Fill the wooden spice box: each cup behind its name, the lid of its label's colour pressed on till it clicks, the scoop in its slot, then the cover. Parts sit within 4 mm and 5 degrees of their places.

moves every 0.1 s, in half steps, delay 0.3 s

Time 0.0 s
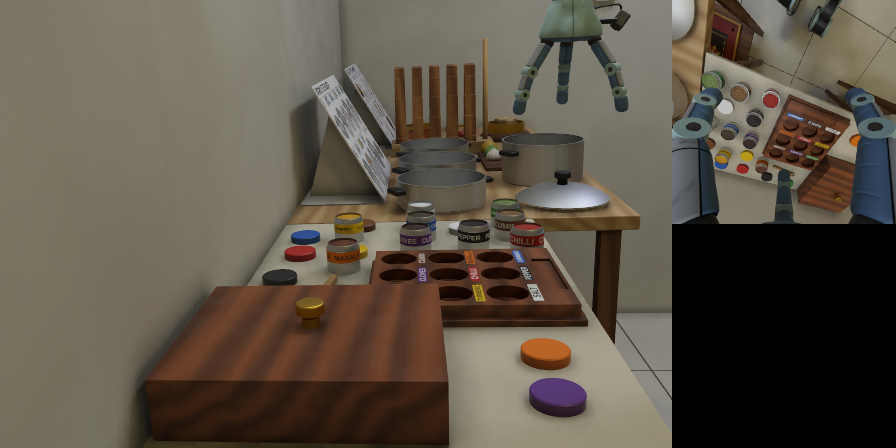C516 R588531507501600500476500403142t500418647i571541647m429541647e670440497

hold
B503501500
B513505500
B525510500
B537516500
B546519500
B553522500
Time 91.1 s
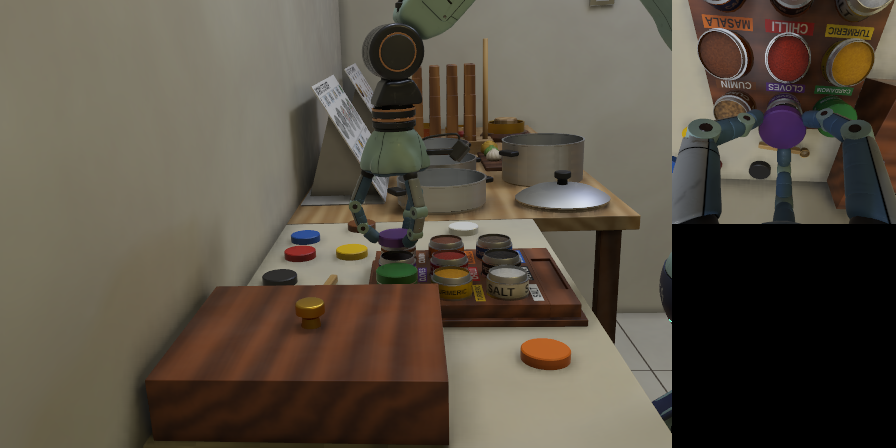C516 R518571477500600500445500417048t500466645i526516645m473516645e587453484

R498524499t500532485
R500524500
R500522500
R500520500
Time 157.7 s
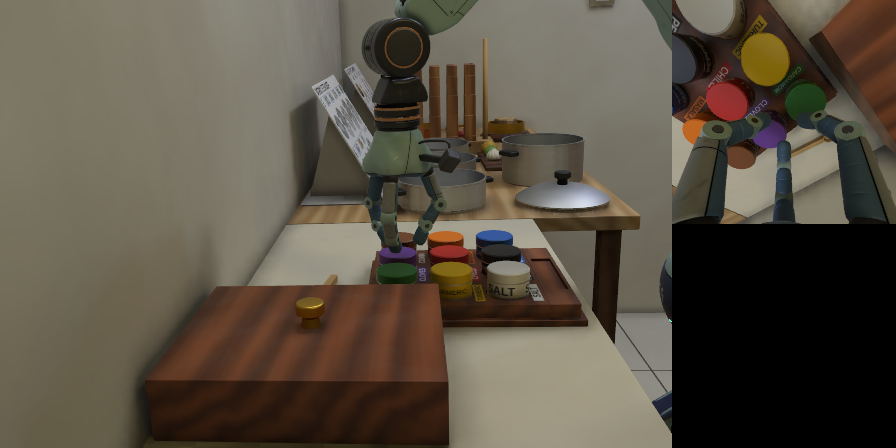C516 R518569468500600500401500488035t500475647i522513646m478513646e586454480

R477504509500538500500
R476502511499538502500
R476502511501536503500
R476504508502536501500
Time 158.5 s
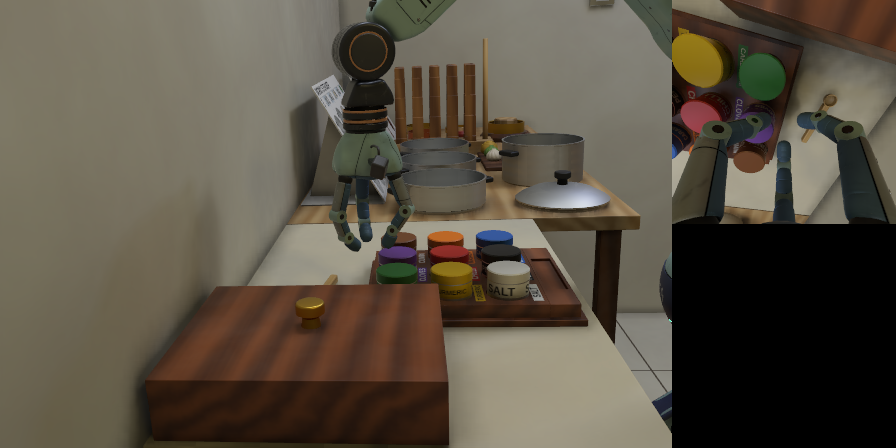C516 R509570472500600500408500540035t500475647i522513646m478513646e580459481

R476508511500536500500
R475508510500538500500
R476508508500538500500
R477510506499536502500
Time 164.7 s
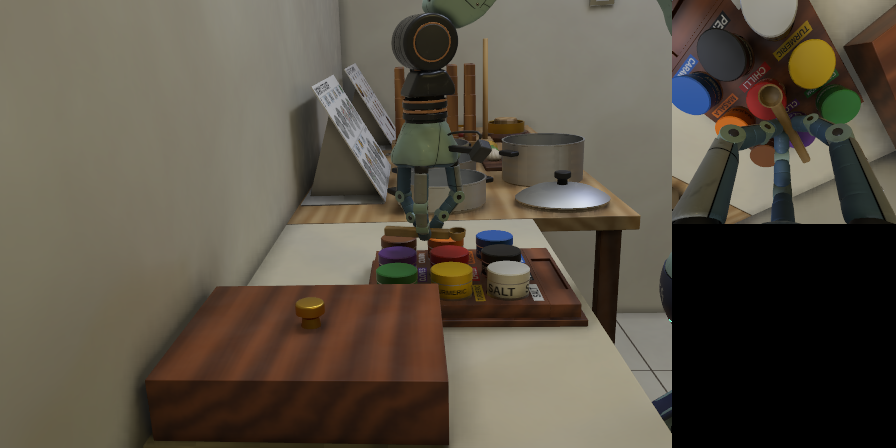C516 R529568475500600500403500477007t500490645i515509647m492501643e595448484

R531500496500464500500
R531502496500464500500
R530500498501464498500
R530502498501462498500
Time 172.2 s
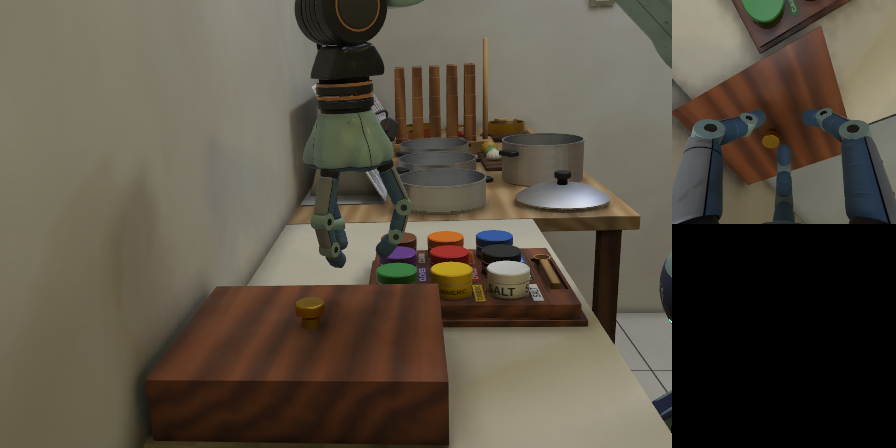C516 R500558424501600500544500410048t500468647i528516647m472516647e574469460

R492512495
hold
hold
hold
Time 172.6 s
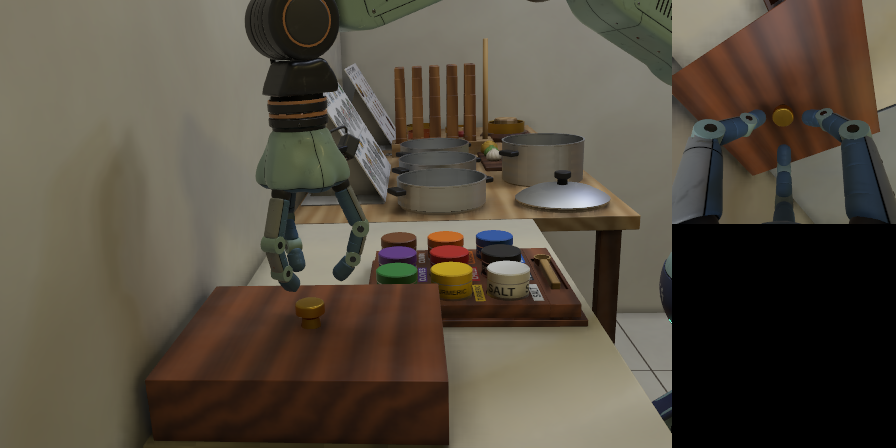C516 R490561417501600500544500410048t500468647i528516647m472516647e567482454

R500512500
R497524501
R497532501
R498534499t500506500i494496500m505497500
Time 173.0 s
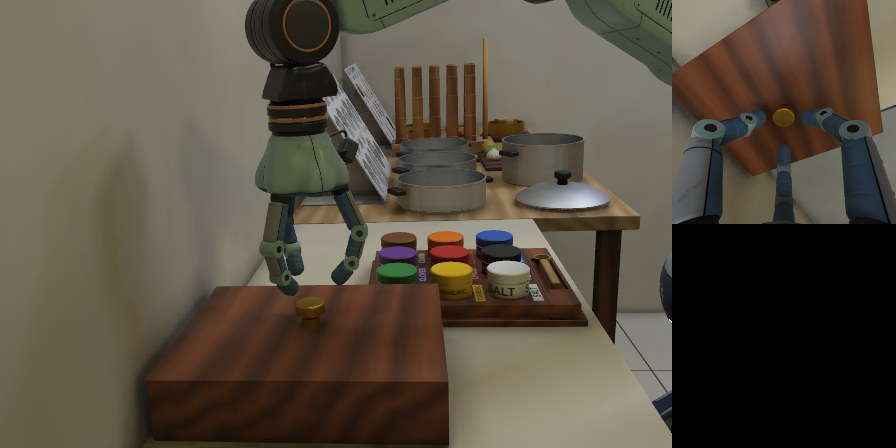C516 R489562417500600500544500410048t500468647i528516647m472516647e566482454

R498528499t500512500i489493500m510494500
R500518500t500512500i489493500m510494500
R500510500t500508500i494497499m510494500
Rt500503500i499500499m505497500
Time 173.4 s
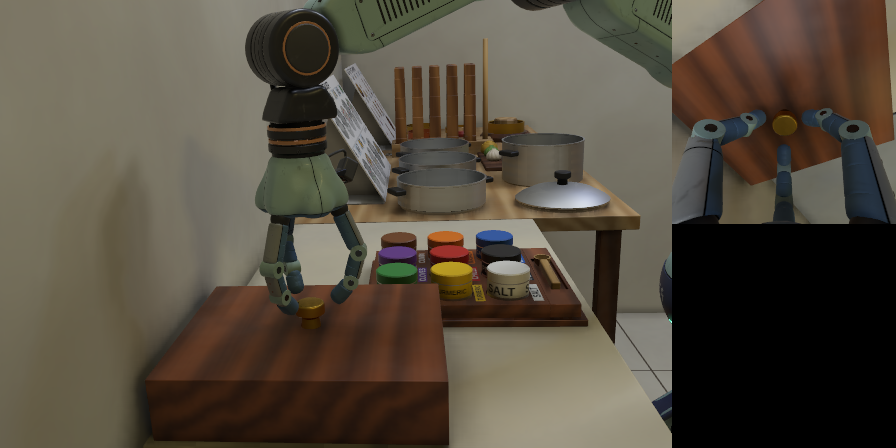C516 R489568417500600500544500410046t500469647i526515647m473516647e565484453

Rt500507497i489494495m508496496
R500502500t500519490i473485484m523487485
Rt500527484i464480474m532482476
Rt500522488i470483480m526485482
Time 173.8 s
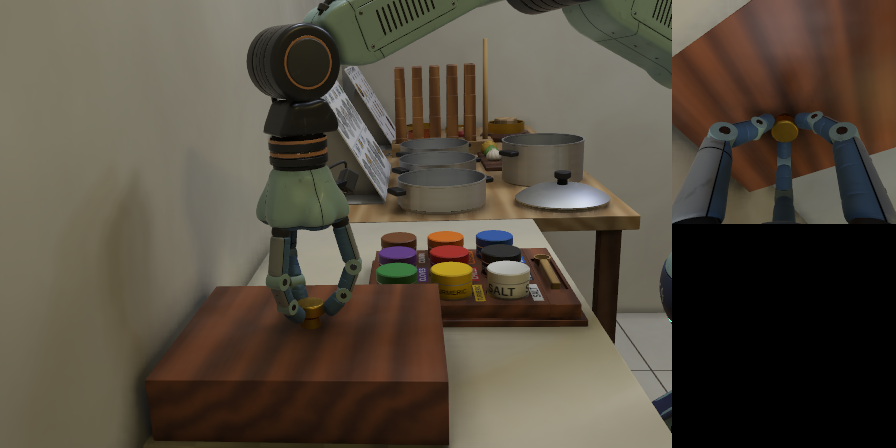C516 R489570417500600500544500410028t500479647i520511648m482511648e565485453

R500496500t500522488i470482480m527484481
R502480501i469482479
R502460504t500524486i468481477m530483478
R510438511t500527484i464479473m533481475
R519424519t500530481i462478468m536480470
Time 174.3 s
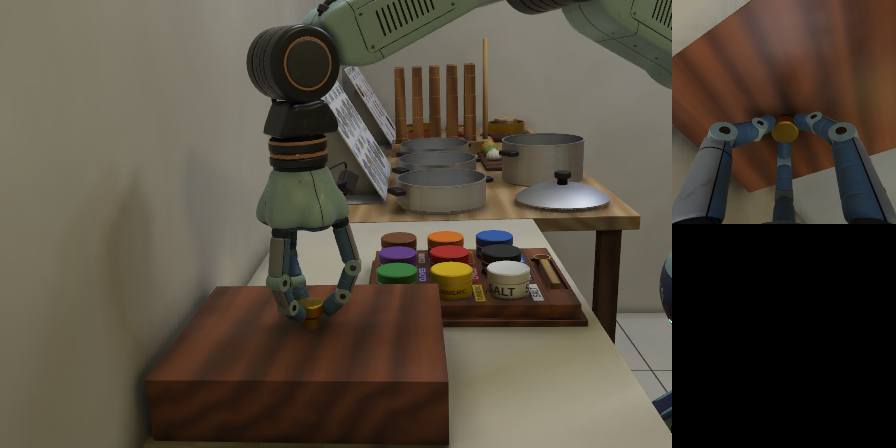C516 R489571417500600500544500410024t500481646i518510647m483510646e565485453

R530424531t500531480i461477467m537479468
R539436542
R547450549
R552460553
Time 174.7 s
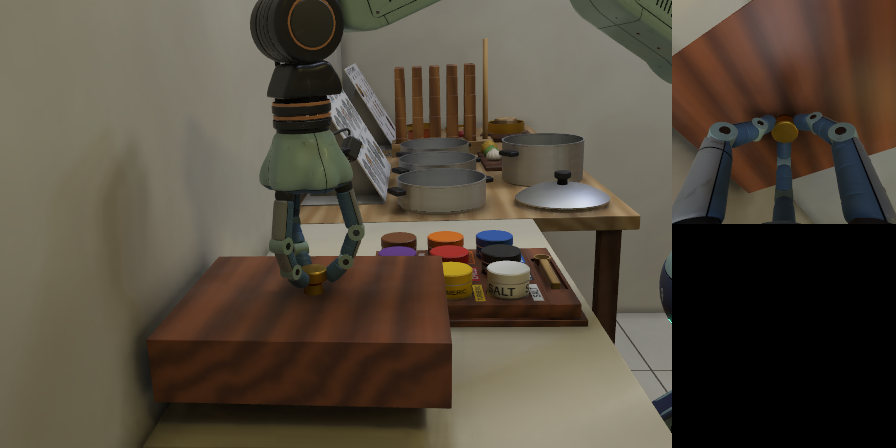C516 R491559419500600500544500410024t500481646i518510647m483510646e568478456

R556470557
R556476560
R556484560i460477466
R558488561
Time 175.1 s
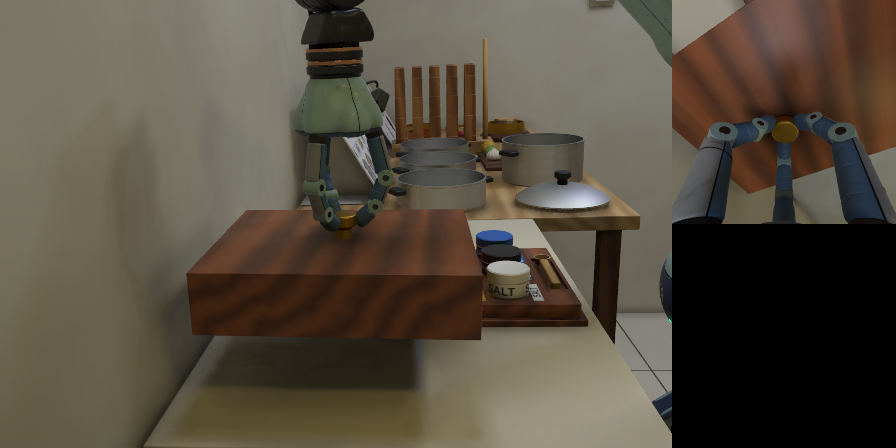C516 R499549428500600500544500410024t500481646i518510647m483510646e578463464

R558492561
R558494561
R558498561
R558498561
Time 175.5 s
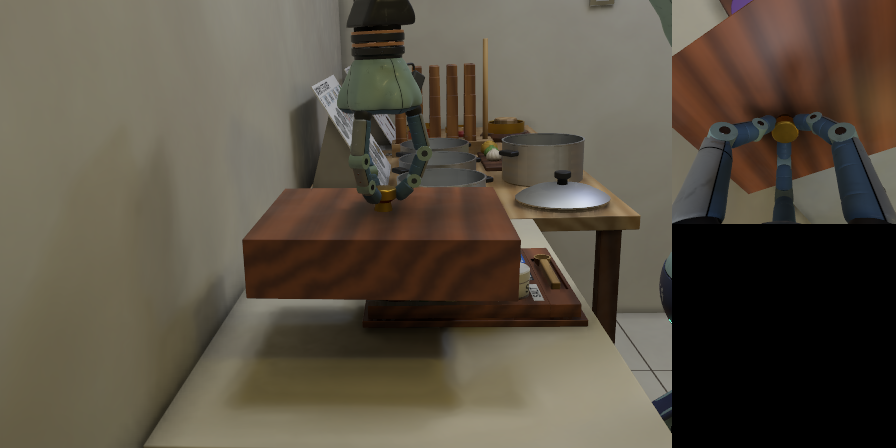C516 R513545443500600499544500410023t500481646i518510647m483510646e590452473

R556498560
R556500560m538479467
R556504560
R555508559
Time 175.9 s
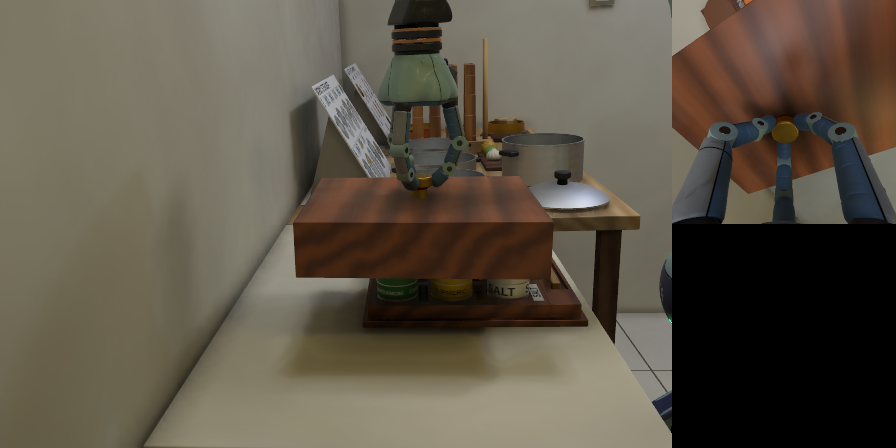C516 R524545454500600499544500410023t500481646i518510647m483510646e601445480

R546514551
R535520537
R520530520503500499500
R506536506
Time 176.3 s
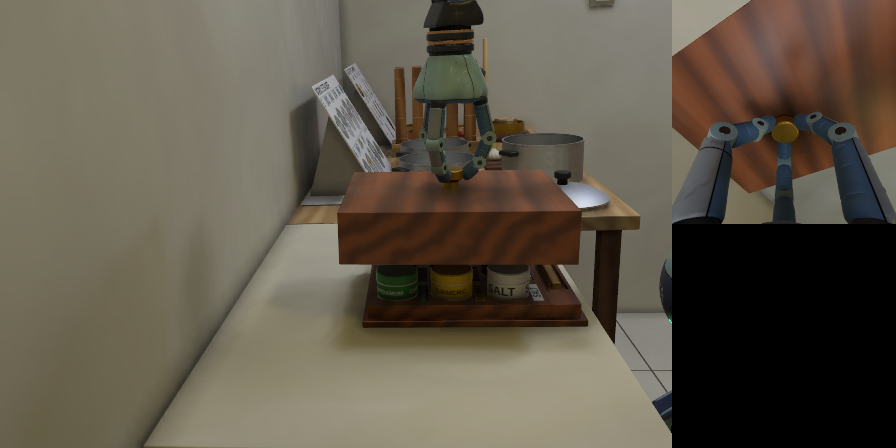C516 R538547469500600499544499410023t500481646i518510647m483510646e612440484

R500538500
R498534499
R500524500
R502514501
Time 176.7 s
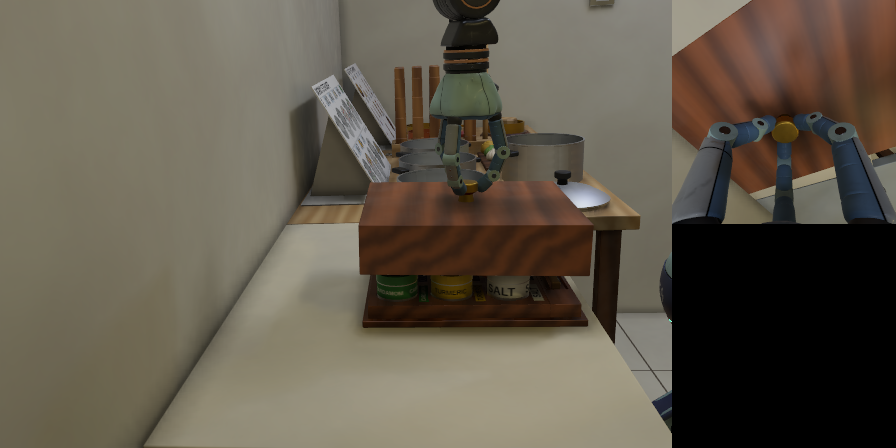C516 R542554475500600500544500410023t500481646i518510647m483510646e613440485

hold
R500498500
hold
hold
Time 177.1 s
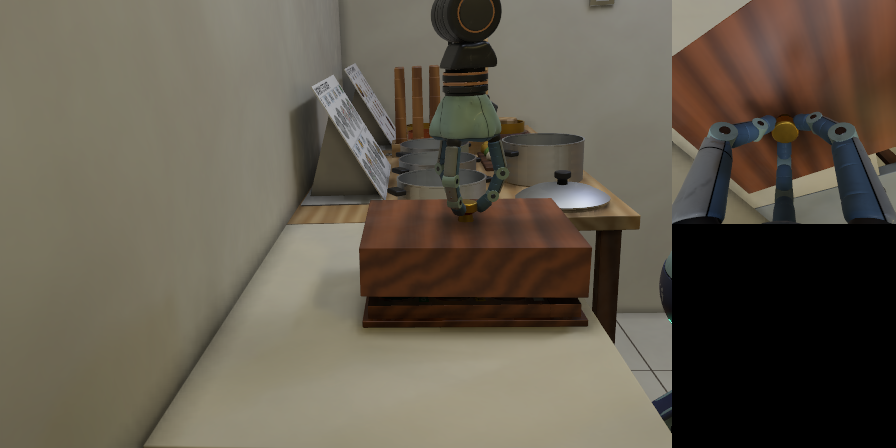C516 R542560475500600500544500410023t500481646i518510647m483510646e609441485

R500500500
R500502500
R501504498
R501506498
R500510500
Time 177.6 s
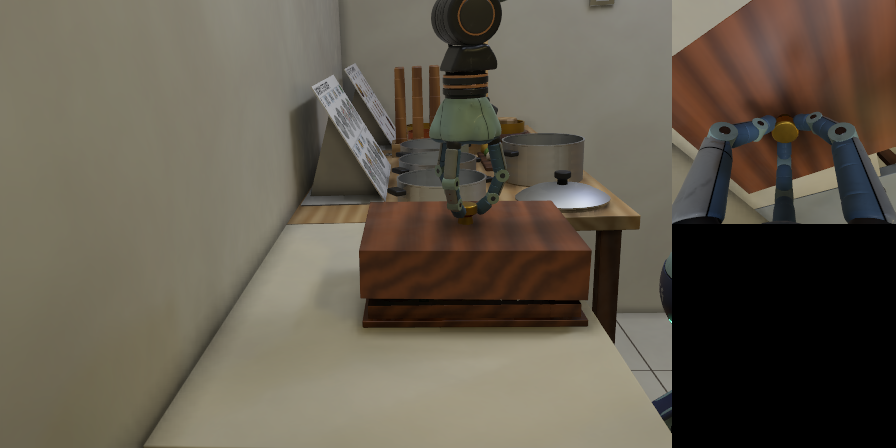C516 R542561475500600500544500410023t500481646i518510647m483510646e608441485

R500516500
R500520500
R500520500
R500514500
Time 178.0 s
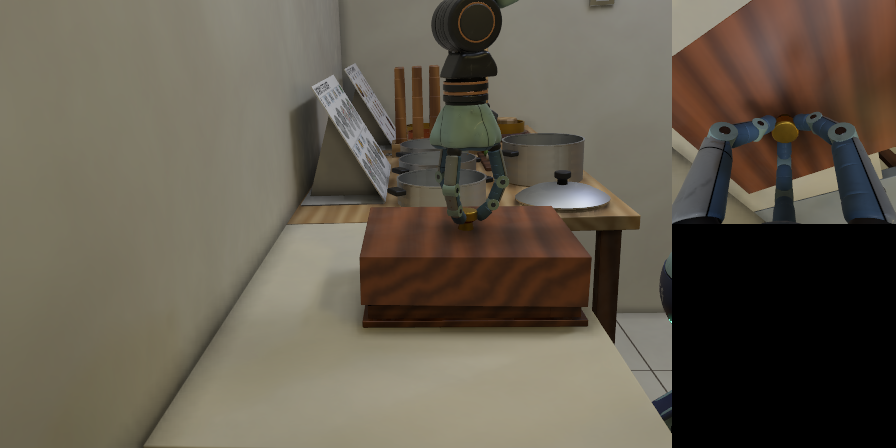C516 R542563474500600500544500410023t500481646i518510647m483510646e607442485

R503508499
hold
R500500500
hold
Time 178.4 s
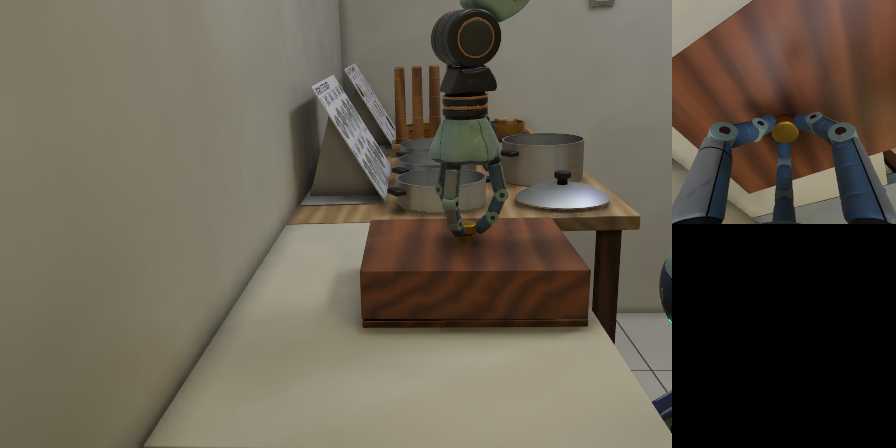C516 R542567474500600500544500410023t500481646i518510647m483510646e604443484

hold
R500502500t500517492i477486487m522488487
Rt500501500i499500500m501500500
Rt500498500i502501500m498501500
Rt500496500i503502500m497502500
Rt500490499i508505499m492504499
Rt500489500i508505499m491505500
Rt500493500i505503499m494503500
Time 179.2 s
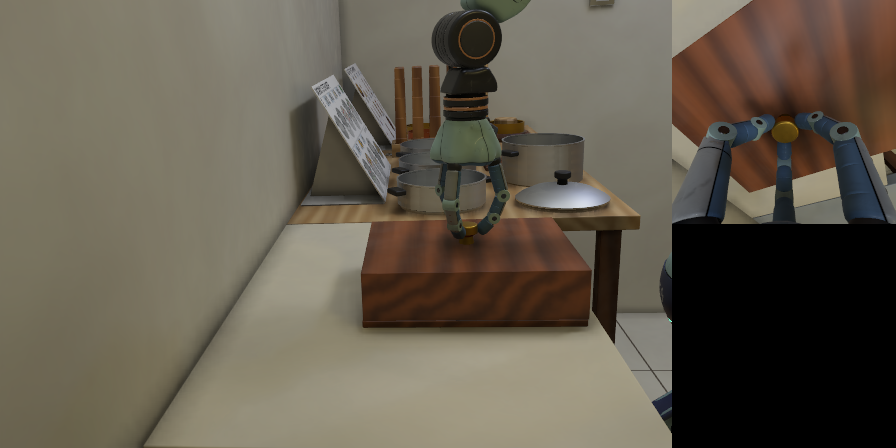C516 R542568474500600500544500410029t500479646i520512647m481511647e604443484

Ri502501500
hold
Rt500501500
Ri499500500
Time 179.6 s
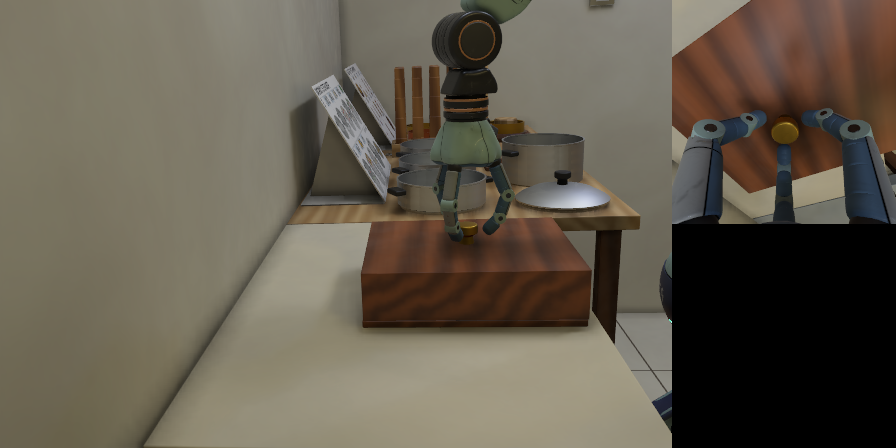C516 R542568474500600500544500410047t500469646i527516646m473516646e603444484

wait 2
R500486500
R502470501t500493500i506503500m494503500
R507450500t500481500i516509500m484509500
R513434501t500479500i518510500m483510500
R527420503t500486500
R541418503m494504500
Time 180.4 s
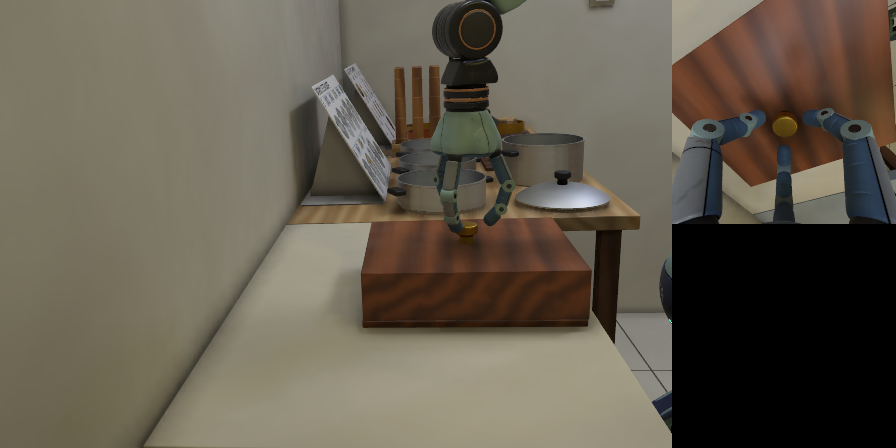C516 R543564474500600500544500410054t500465646i530518646m470517646e606442484

R550432504
R550452504
R538472503
R527484503
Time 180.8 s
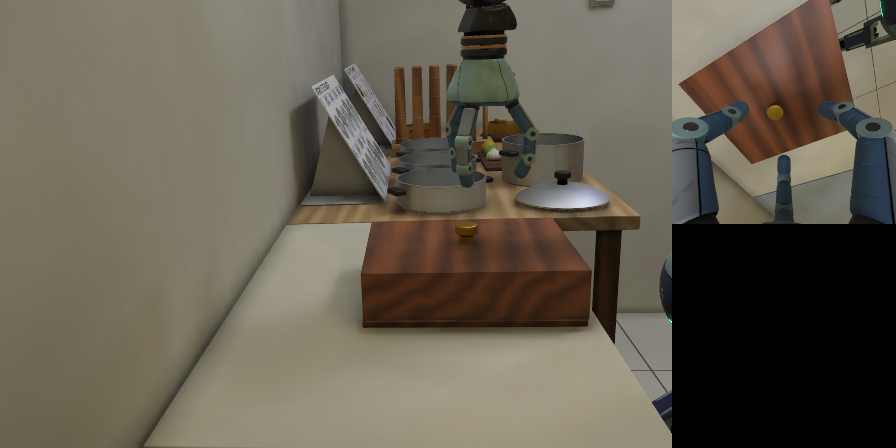C516 R550547475499600500544501410089t500448646i545526646m455526647e621438486

hold
R503498499
hold
hold
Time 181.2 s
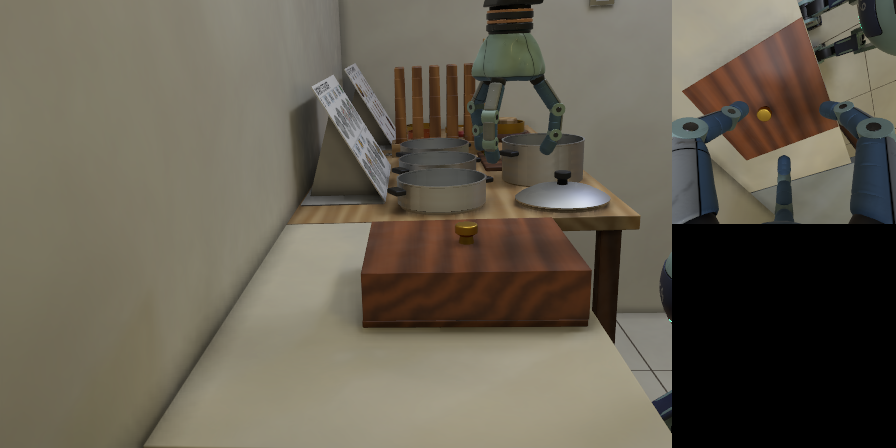C516 R557541476499600500544500410089t500447646i546527646m455526647e633436488

hold
hold
hold
hold
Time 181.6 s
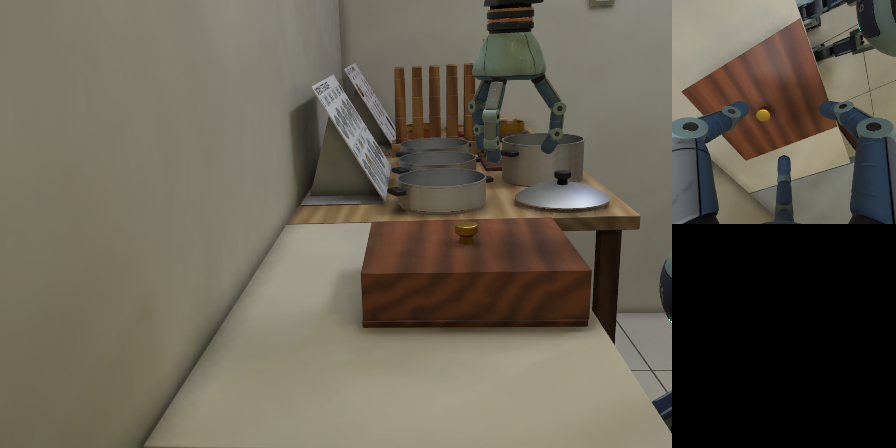C516 R557541476500600500544500410089t500447646i546527646m455526647e633436488

hold
hold
hold
hold
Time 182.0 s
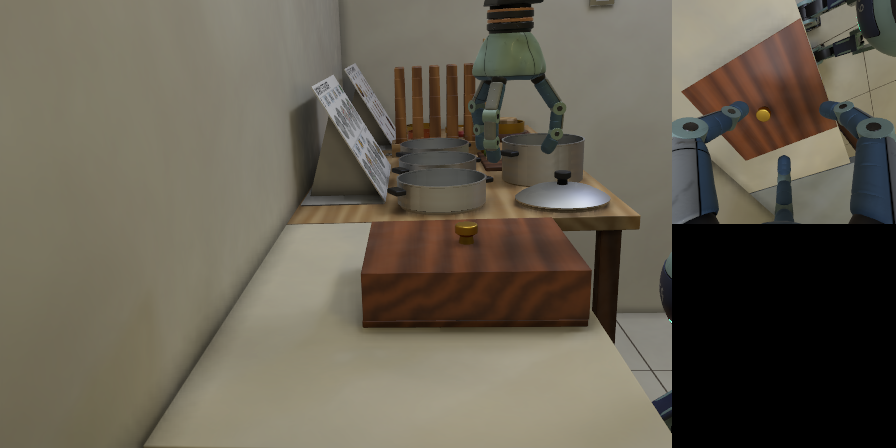C516 R557541476500600500544500410089t500447646i546527646m455526647e633436488

done
